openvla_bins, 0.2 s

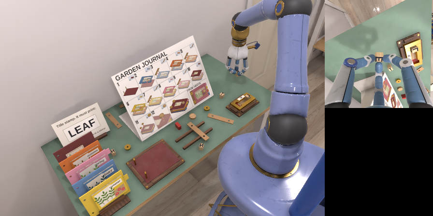R 346 -172 1259, 11 71 69, -27 69 -67, 13, tips 0 -18 146, 15 10 146, -7 4 142. Base. Camera 908, -8 -69 -72

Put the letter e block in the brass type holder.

133 156 102 117 109 100 0 128 128 128 128 128 128 128 128 128 128 128 128
